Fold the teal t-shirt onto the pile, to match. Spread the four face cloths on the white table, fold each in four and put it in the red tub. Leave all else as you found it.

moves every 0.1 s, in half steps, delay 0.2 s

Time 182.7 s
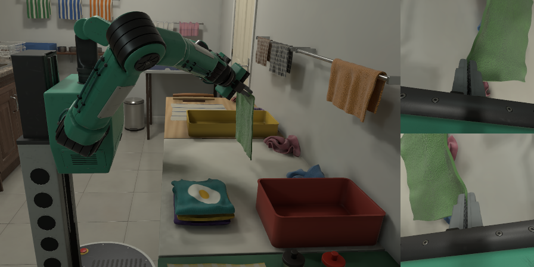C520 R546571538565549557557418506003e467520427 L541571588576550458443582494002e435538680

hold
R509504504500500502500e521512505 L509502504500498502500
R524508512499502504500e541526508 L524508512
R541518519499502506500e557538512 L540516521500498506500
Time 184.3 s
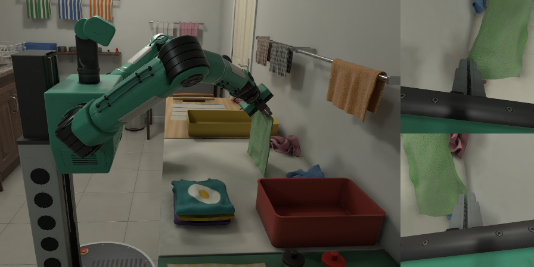C520 R569597551559565548571430507003e493533448 L564597602568565466430571492002e452548677

R453546490497502503500e512526486 L454546493e497532518
R443544490497502505500e504512491 L442544491501498504500e490532522
R440544493497502505500e503508495 L439544495503498505500
R442546493499502506500e505512495 L444544494502498507500
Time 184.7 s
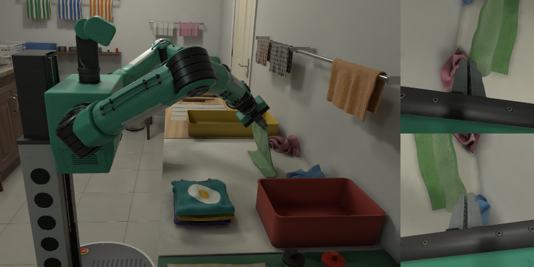C520 R563608550558568546573432508003e495538446 L557608601566567468427568492002e451553680

R446548492499502506500e509518496 L448546493
R452548492e512520495 L451548492500500506500
R452548492499500504500e512524495 L450550493e494534517
R452548494499500506500e512526495 L452548494499500504500e495548521
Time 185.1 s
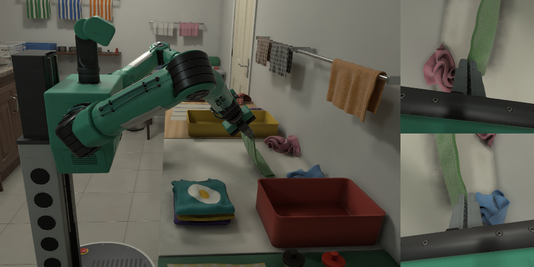C520 R551618549556571544576435508003e496541444 L546618600564570469425565492002e448557683

R452548494e514528495 L454546494499500504500
R452548494499500504500e516530496 L454546494499500504500
R452548492501500504500e515532498 L452548492501500504500
R454548494501500504500 L452548492501500504500
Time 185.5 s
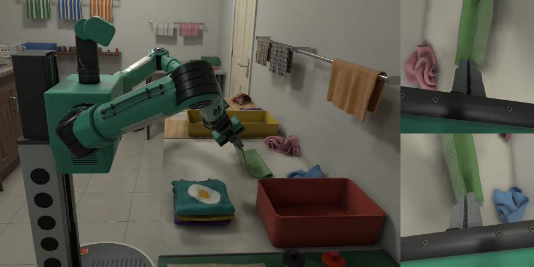C520 R541629548554572543577437509003e499547443 L536628600562572469423563491002e446565687

R454548494499500504500 L454548494499500504500
R454548494499500504500 L456548495499500504500
R454548494 L456548495
R456546493501500502500e516538502 L456546493499500504500
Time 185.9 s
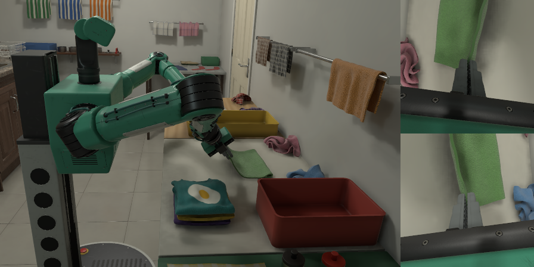C520 R532639547552574543579439509003e502554443 L526639598560573469421561491002e444571690

R460540494501500504500 L460542494
R468532496 L468532496
R476526496 L476524496
R486512497 L486512497
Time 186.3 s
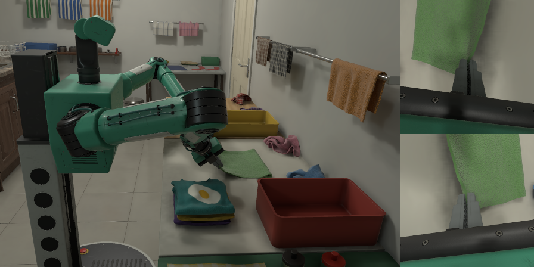C520 R523649546550575544580441508003e505562443 L518649597559574469420559491002e443577691

L495504497501500502500
hold
hold
hold
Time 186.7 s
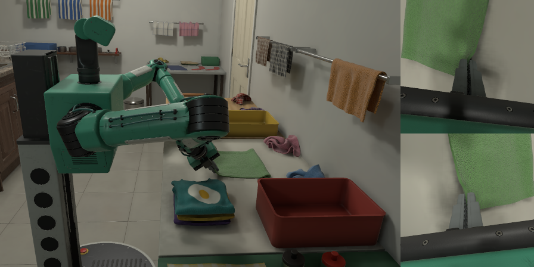C520 R521651546550575543580441508003e506564443 L516652597558575469420559491002e443578691

hold
R499498498498500500515 L496496501500502500515
R499498496 L496494501
hold
hold
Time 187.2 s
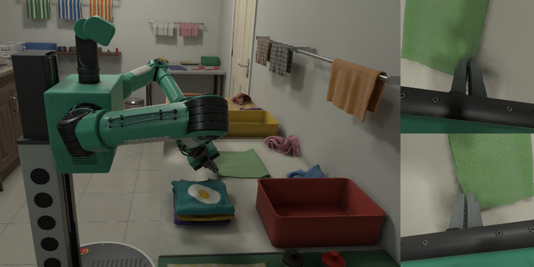C520 R521651546550575543580441509017e506563443 L515651597558575469420559491017e442578692

hold
L498498500
hold
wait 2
R484498492501500504500 L482498499500500502500
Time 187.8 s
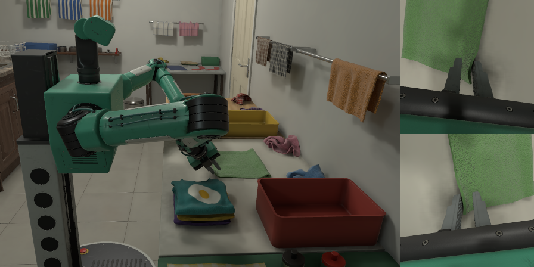C520 R521651546550575543580441509018e506563443 L515651597558575468419559491017e442578692

R470496488500500508500 L468496502499500506500
R470488486499500512500e489476495 L468490504499500512500
R481480487496500516500 L478484505502500517500
R495466488494500523500 L494468507502498523500
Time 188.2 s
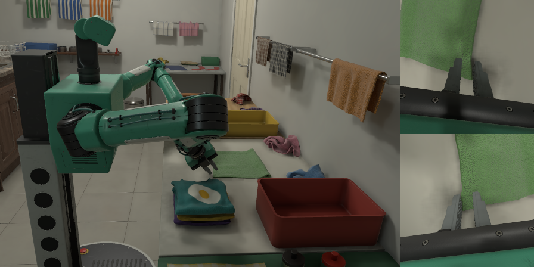C520 R517650544546578542584446509018e504561441 L511650598554577468417555491017e439577693

R506454491493502529500 L506452508501498527500
R515456498493502529500e477446502 L514456503501498529500
R518472501493502527500e493488496 L518472503501498529500
R531488502496502526500 L529488501501500529500
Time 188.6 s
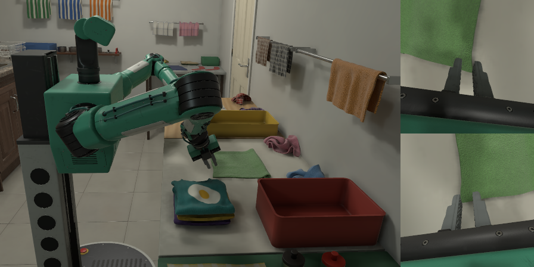C520 R518642542531587538592463510018e499548441 L511642600539587469408538490017e440569691

R540496504496500526500 L541494502501500527500
R552498507496500526500 L553498503502500525500
R562498508496500526500 L563498504500500525500
R568498507497500522500 L569498503498500522500
